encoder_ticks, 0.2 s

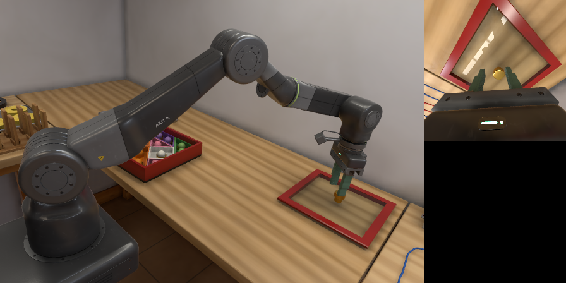R joints 24 67 36 0 77 21, 689 -351 70, 0 0 -100, 70 71 0, 46. Torso joints 485. Base. Camera -120 -568 538, 67 59 -44, 69 -72 9
2321,2805,2458,2049,2927,2283,46,485,0,0,2048

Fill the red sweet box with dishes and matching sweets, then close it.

2320,2831,2411,2049,2947,2284,46,485,0,0,2048
